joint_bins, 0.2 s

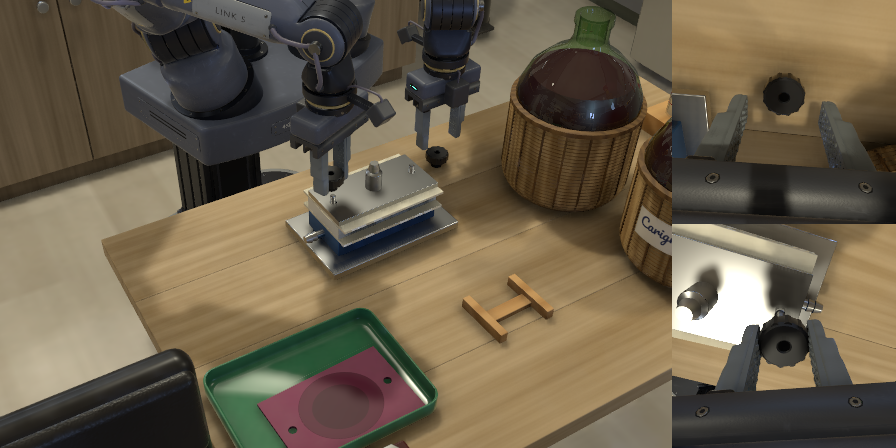R joints 37 34 54 87 -47 81 -163, 493 -273 126, 0 1 -100, 14 -99 -1, 34. L joints -28 45 3 87 -23 60 31, 470 -10 60, 1 0 -100, 22 98 0, 54. Torso joints 346. Camera 1163 -922 835, -54 53 -65, 70 71 0

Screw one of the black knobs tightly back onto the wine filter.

127 130 129 128 126 129 115 56 128 128 128 128 128 128 128 126 128
